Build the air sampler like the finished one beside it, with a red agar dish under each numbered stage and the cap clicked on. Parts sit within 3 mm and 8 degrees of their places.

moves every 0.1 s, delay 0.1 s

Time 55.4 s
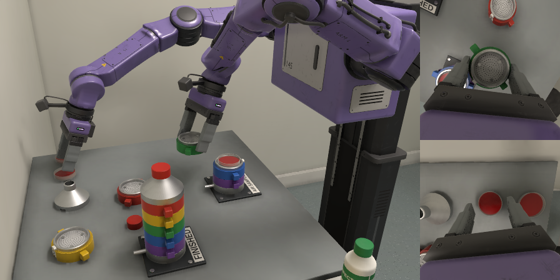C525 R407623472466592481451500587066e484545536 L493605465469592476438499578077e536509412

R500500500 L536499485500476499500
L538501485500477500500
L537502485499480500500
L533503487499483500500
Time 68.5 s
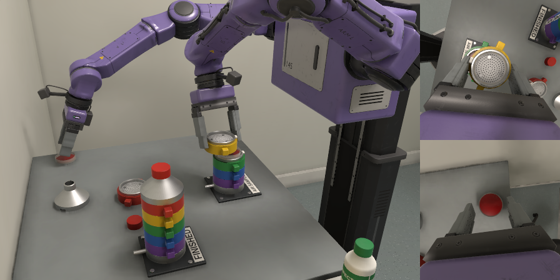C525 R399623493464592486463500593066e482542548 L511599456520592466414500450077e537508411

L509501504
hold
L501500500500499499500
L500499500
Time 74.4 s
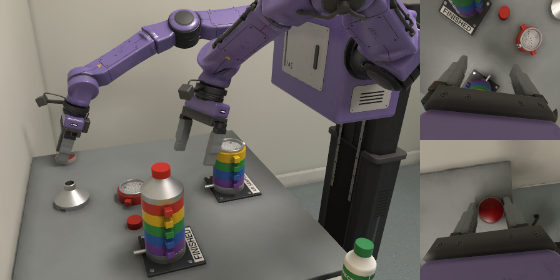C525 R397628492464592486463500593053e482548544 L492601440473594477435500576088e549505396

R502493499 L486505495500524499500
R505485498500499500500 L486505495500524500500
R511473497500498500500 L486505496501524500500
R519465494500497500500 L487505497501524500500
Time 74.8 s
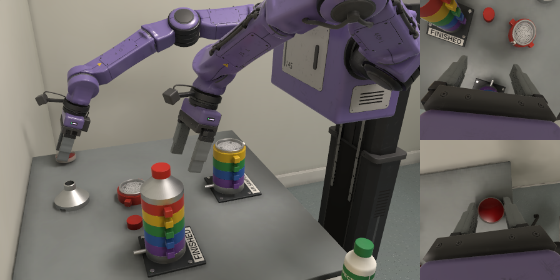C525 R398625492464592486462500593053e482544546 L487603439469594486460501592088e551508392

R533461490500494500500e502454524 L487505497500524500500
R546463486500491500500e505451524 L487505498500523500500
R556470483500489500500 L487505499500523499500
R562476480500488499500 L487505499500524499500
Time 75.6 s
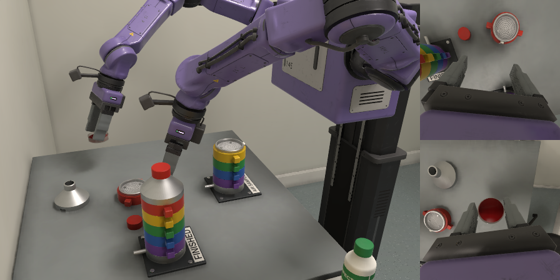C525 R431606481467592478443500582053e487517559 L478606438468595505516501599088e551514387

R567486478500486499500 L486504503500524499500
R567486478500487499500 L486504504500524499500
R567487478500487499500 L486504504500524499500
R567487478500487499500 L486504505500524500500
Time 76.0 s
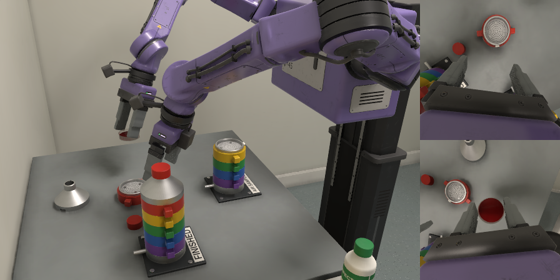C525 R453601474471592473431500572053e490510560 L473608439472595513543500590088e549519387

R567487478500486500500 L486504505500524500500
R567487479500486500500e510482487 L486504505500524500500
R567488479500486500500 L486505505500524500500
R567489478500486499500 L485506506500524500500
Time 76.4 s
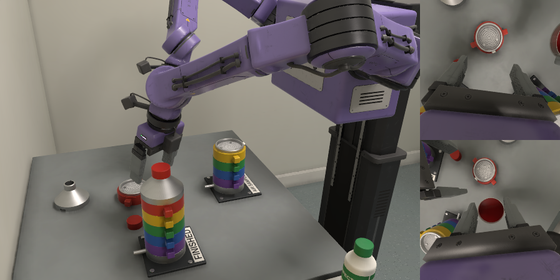C525 R476596467476592468420499560053e493504556 L468609441477595521567500574088e545524388

R567493479501487499500 L484509506499524500500
R565496479501487499500 L483511507499523500500
R558500482500489500500 L483515508499521500500
R550502484500490500500 L483517509500517500500
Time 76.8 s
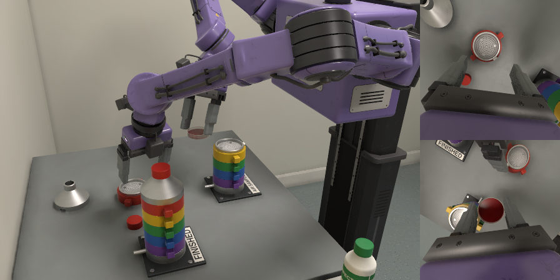C525 R499594459481592466412499547053e496500548 L462612443484595525585500552088e539529392

R538503489500493499500 L486518509500512500500
R526502492500495499500 L489515507500508500500
R514502496 L493510505
R506501498
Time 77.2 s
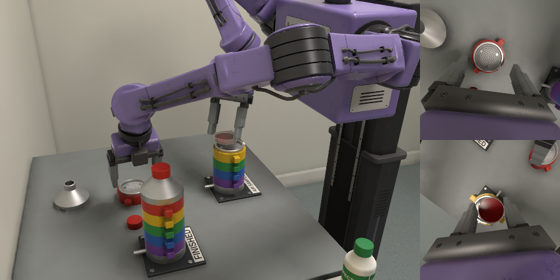C525 R512594455484592465408499539053e498500543 L458618445488595527592500540088e534535397

hold
hold
hold
R500503500 L499503500
R500506500 L499508501
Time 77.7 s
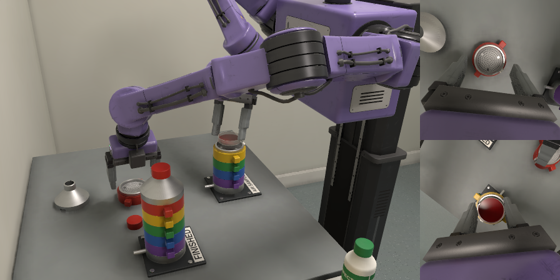C525 R512595455485592464408500539053e497500542 L457619446488595528592500539088e534535397

R500508500 L498515502
R500508500 L498519504500500500497
R500506500 L498519505
R500505500 L498517505500500500497
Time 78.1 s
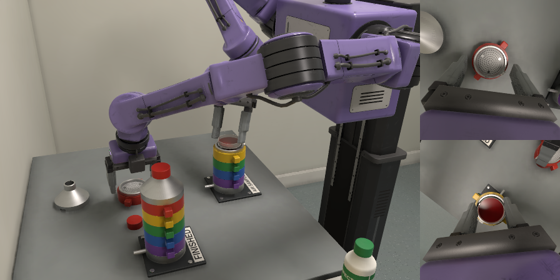C525 R512597455485592465408500539053e497501541 L456624447488595528592500539085e532539399

Re502498498 L499513504500500500497
L499510503
hold
hold
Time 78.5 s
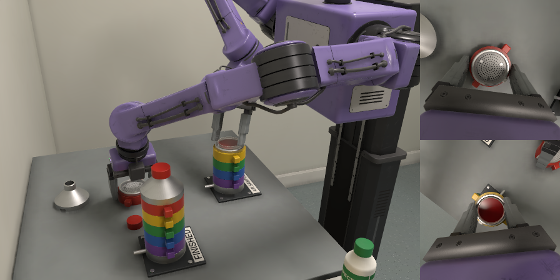C525 R512598455485592464408500539053e497501540 L456628448489595528592500539082e531541400

hold
R500500500500499500516 L500500500500500500497
hold
L500500500500500500497
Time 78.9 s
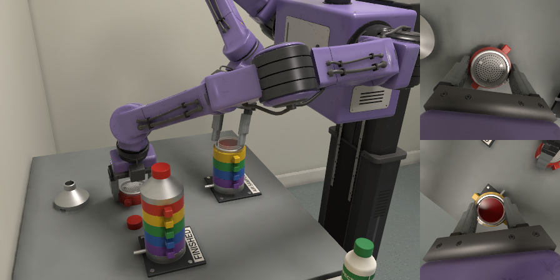C525 R512598455485592464408500538069e497501541 L456629448489595528592500539079e531541400

hold
L500500500500500500497
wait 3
R500495503 L500500500500500500504
R499490506500501500496
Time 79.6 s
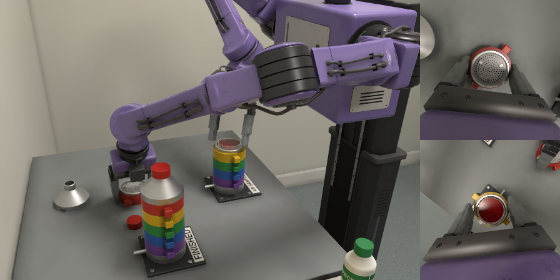C525 R512598455485592464408500538069e497501541 L456629448488595528592500539078e531541400

R489489512499503500500
R478492517499506500493 L500499500
R462497523499509500494 L502494501
R450501527499511501493 L504487501500499500500
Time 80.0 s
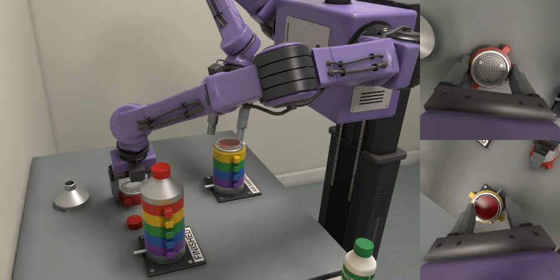C525 R508595459484592464409500542059e497500549 L456629448488595528592500539077e532541400

R442504530499513501493 L510477502500498500500
R439506530499514501493 L516469503500496500500
R437507529499514501494 L525460504500494500500e517465484
R436508526499514501495 L533456506500492500500
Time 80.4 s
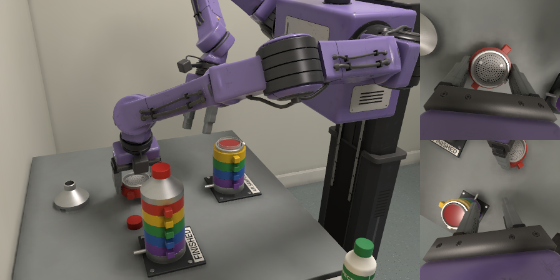C525 R488596469478591466417500555046e495503560 L460621449487595527591500542077e535533396

R434508519499515501500 L540453507500490499500
R433508510499516501500e493511499 L544454508500489499500
R433509496500516502500 L546455508500488499500
R435508483500516502500 L549459508500488499500
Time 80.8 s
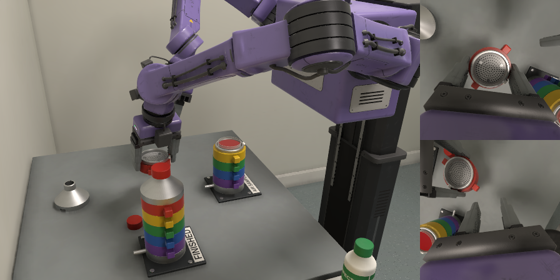C525 R465599475472591469428501569042e492507562 L473605451484595525585501552077e545520390

R440507470499515502500 L552466508500487499500
R444505461499515502497 L556474509501487499500
R448501455499514502497 L559484510501488500500
R452498451499514502500 L559493511500489500500
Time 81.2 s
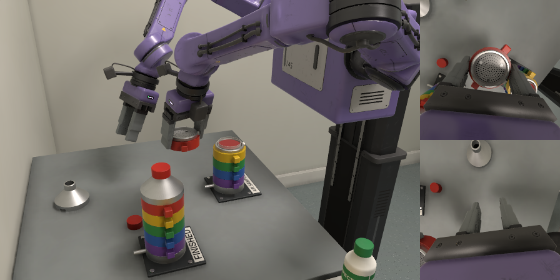C525 R444602466465590475441500581039e488515548 L491594454480595523576500565077e558511384

R458500450499513502500 L554500510500490500500
R463505451498511502500 L546504508500492499500
R468517459499508501500 L534505506500494499500
R473526468499505501500 L524504504500496499500
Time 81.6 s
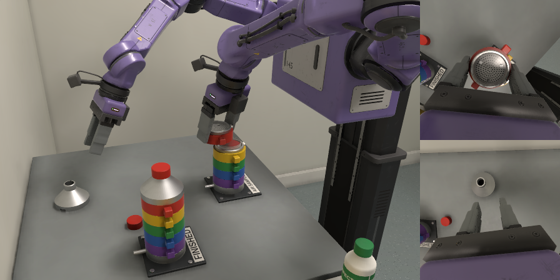C525 R429603450460590480454500589039e488527529 L509594457478595520568500573077e565508382

R480528478 L513502503
R486522485499501501500
R493512491
hold
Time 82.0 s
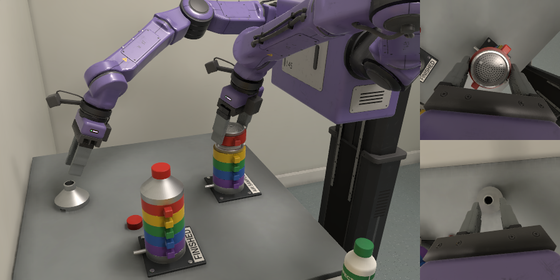C525 R422611443460589481457500590039e491539519 L513594458478596520566500575077e565508382

hold
hold
hold
R499505498 L500504500e499498502
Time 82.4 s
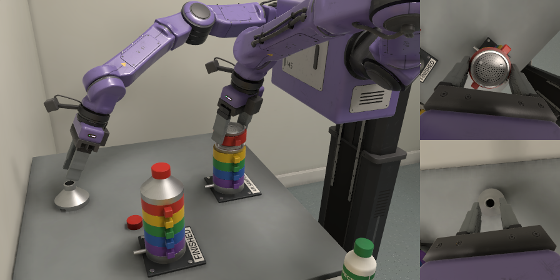C525 R422612442459589480457500590039e491540519 L513594458478596520566500575077e565508382

R497509498500500500495 L500508500
R495514497 L500512500
R493515496 L500513500
R494514497 L500511500
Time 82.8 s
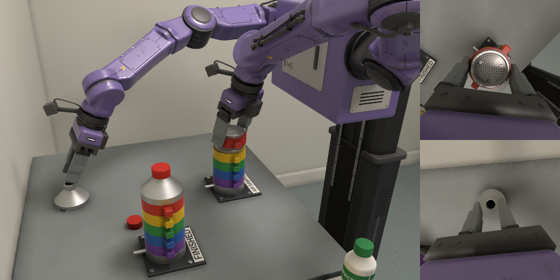C525 R421615441459589480457500590034e493545516 L513597458478596520566500575077e564508383

R496511497 L500508500
R498506499 L500504500
hold
hold
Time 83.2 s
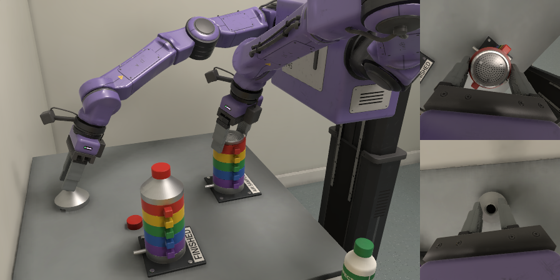C525 R420619440459589480457500590034e495549513 L513600458478596520566500575077e563508383

hold
R499500500500500500493 L501502500500500500517
hold
hold
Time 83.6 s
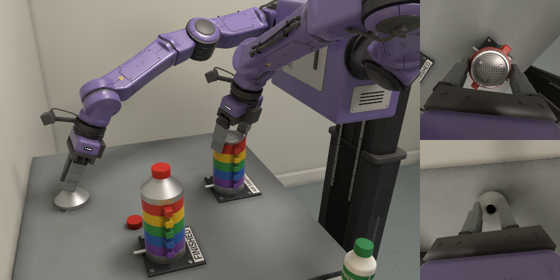C525 R419619440459589480457500590027e495550513 L513600458478596520566500575094e563509383

R501500500500500500493
hold
hold
hold
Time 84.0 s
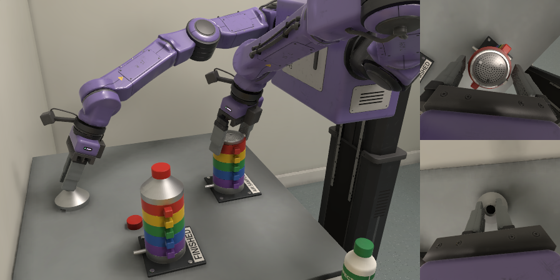C525 R419619440459589480457500590025e495549513 L513600458478596520566500575094e563509383

R500500500500500500493
R500500500500500500504
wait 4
R501494500500499500500
R504488500500497500500
R508480501500493500500
R514476502500490500500
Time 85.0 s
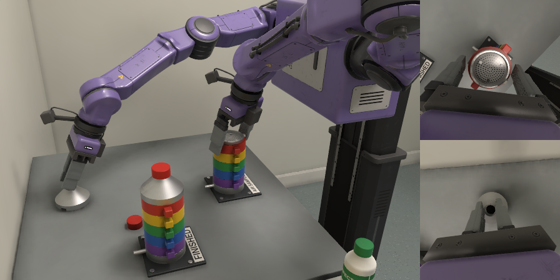C525 R420617440459589480455500589025e493545516 L513600458478596520566500575094e563509383

R520472503500485500500
R526472504500481500500
R530473504500478500500
R532475504500477500500
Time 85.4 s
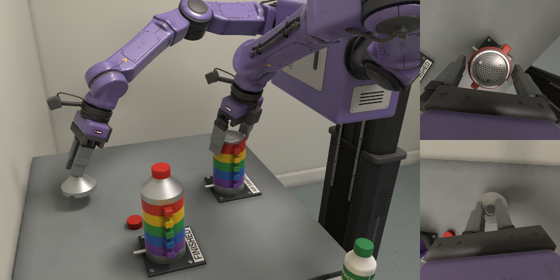C525 R427608441463589473440500580025e488533527 L513600458478595520566500575094e563509383

R532476503500477500500e495474529
R532478504500477499500 L500498500
R533479504500476499500 L501493499
R533480504500476499500 L503486497
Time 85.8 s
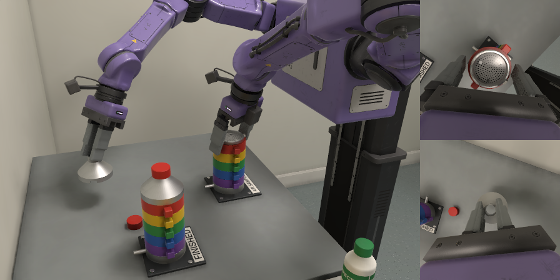C525 R438600442472589464421500561025e486525536 L513600458478596520566500575094e563508383

R533480504500476500500 L505475492500498500500
R533480504500477500500 L505467486500496500493
R533480504500477500500 L502464476500490500500
R533481505501476500500 L499466467500485500500
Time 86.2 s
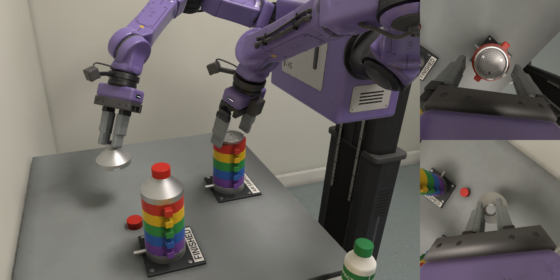C525 R449593444483589457407500537025e486522545 L514591455477595519564500577087e573507379

R533481505501476500500 L495471460500481501493
R533483505500476499500 L492475456500478501500
R534484505500477499500 L490479455500477501493
R534485506500477499500 L489481455500476500500
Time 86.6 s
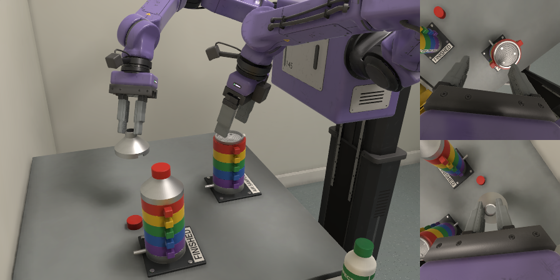C525 R460587445495589454400499509025e485520550 L513581441472595514546500589073e586510374

R535487507500477500500 L488484455500476500493
R535488507500476500500 L488485455500476501500
R535490506500476500500 L486488455499476501493e513512494
R536491506501477499500 L486490455499476501500e508512495
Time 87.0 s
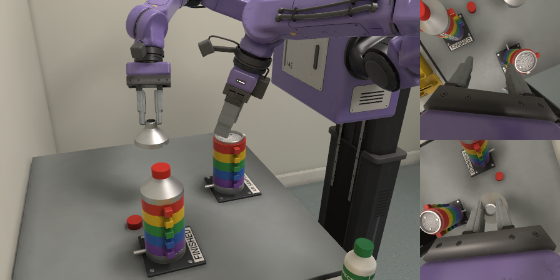C525 R472582448508589455402499481025e486520554 L509576426469595507519499598059e593514372

R537493507501477499500 L483495456499476501493
R537495508501477500500 L481499458499476501500
R539497508500476500500 L477505467499476501500
R539497508500477500500 L475509478499476501500
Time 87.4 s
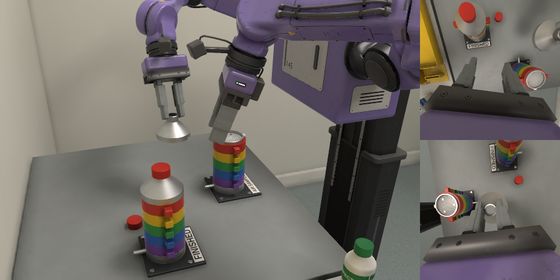C525 R485580450520589460411499455025e486520555 L503574411467594498491500600052e593516371

R540499509500477499500 L473511492499477501500
R541499510500477499500e501498498 L472512504499477501500
R542501510500477500500 L471512514499477501500
R541502510500478500500 L470512521500477501500
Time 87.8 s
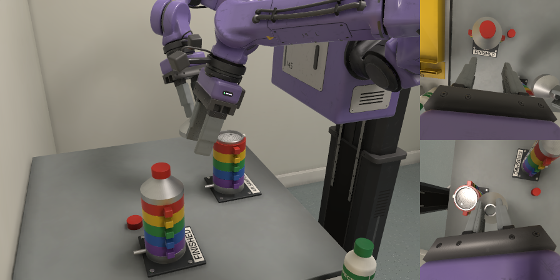C525 R499579453530589466426500432025e486520555 L494578409469594488464500593052e581509376

R538503509500480500500 L470513526500477501500
R532503507500483500500 L469516529500477501500
R525502506500487500500 L467524530499477502500
R517502504500491500500 L465532528499478502500
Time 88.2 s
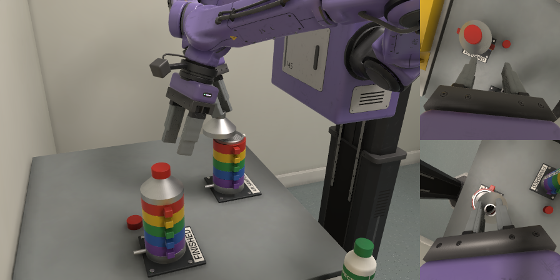C525 R512580456537589474444499417025e486520553 L483583417473594479440500580052e562506385

R510501503 L465543520499481501500
L467551512500485501500
L470558502500490501500
R500500499 L474561496500494501500
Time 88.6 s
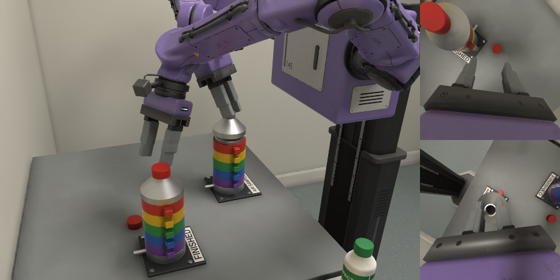C525 R515581457538589476449499414025e486520552 L471597424478593472424501564052e544513395

L478557492500497501500
L482551492500498501500
L486538493
L491527495
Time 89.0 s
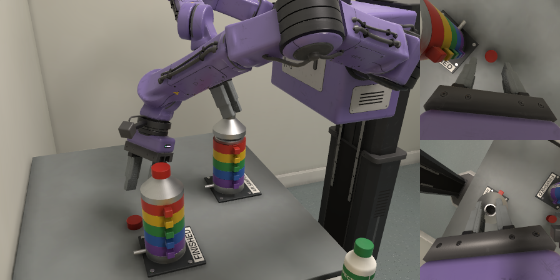C525 R515581457538589476449499414025e486520552 L464616422478593471420500561052e536524398

L495515497500500500500
hold
hold
hold
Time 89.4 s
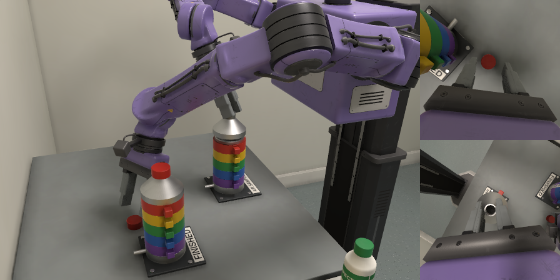C525 R515581457538589476449499414025e486520552 L462622421479593471420500560052e535527399

hold
R500503500500500500490 L500504497
R500506500 L499508495500500500490
R500508500 L498513493
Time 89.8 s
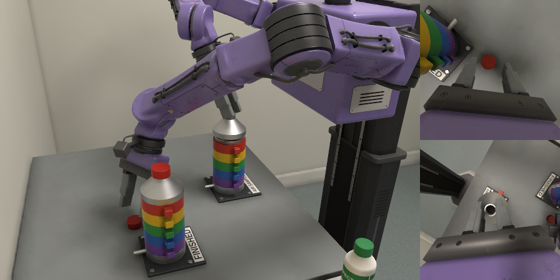C525 R515582457538589476449499414025e486520552 L462623420479593471420500560052e535528399

R500508500 L497514493
R500507500 L497514495
R500505500 L498511496
R500503500
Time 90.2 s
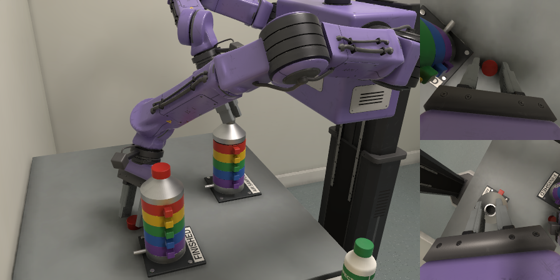C525 R515584457538589477449499414025e485521552 L461628418479593471420500560042e534531399

hold
hold
R501501500500500500521 L500500500500500500460
L500500500500500500460
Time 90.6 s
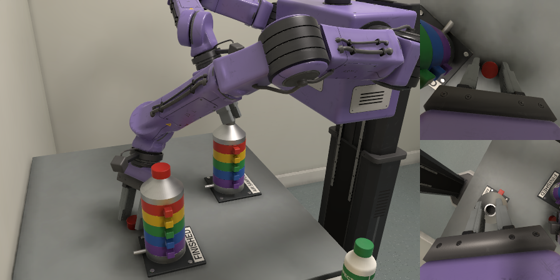C525 R515585457539589477449500414039e485522552 L461628418479593471420500560038e534532399

L500500500500500500462
R500500500
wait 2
R497494502 L501494502
R494488505500500500506 L504488503
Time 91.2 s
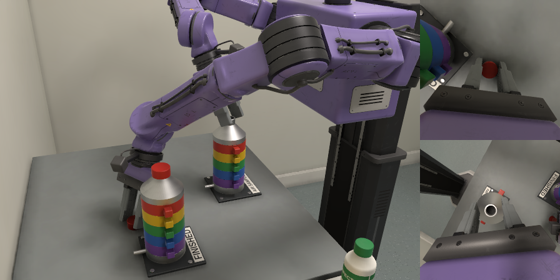C525 R515585457539589477449500414046e485522552 L461628418479593471420500560032e534531399

R491482511501503501500 L508477507500501500500
R489481519501507501511 L514469510500502500500
R487481529502512502500 L521460516500504500500
R485482537502516503514 L527456521500505500500
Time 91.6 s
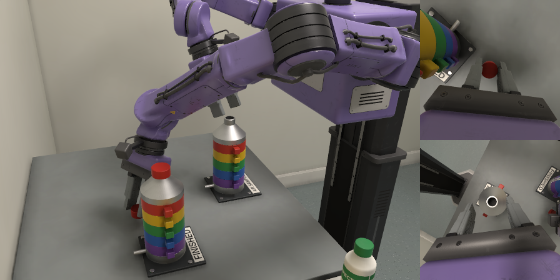C525 R511578462536590475443500418063e486518559 L465619421477593472422500562032e537524397

R484484543503519504500 L532454524500506500500
R484486546504521504511 L535454526500506499500
R485489547504521503500e520490551 L536455527500507499500
R486491546504520503506 L537455527500507499500
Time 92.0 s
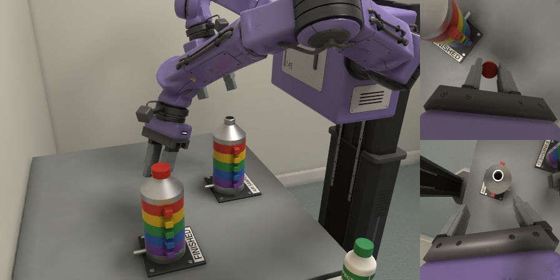C525 R506573477525592471425499434088e491515577 L476603430475593474427500568032e545513394

R487495543504516502500 L537456527500507499500
R489499538503513502500 L537456528500507499500e524471501
R492504530503508501500 L539459529500507499500
R494507522 L540462530500507499500
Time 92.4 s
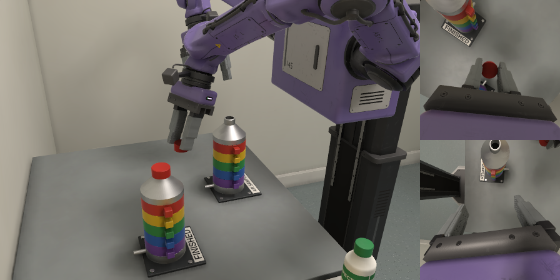C525 R502572491518594470415499447094e498515591 L489588439473593476433500574032e553503394

R497506513501502500500 L543469532500507499500
L545477532500506499500
L543488531500505499500
L538496528500504500500
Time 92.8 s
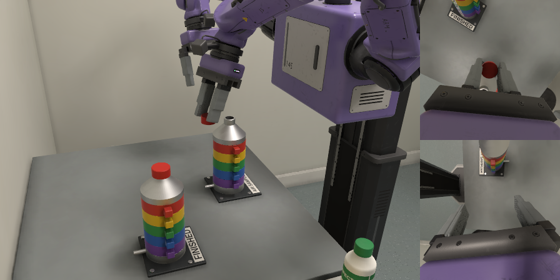C525 R501574494518594470414500449094e499517594 L504579450472593478438500579032e559497395

L529501521
L521503515500502499500
L512502508500501499500
L505501504
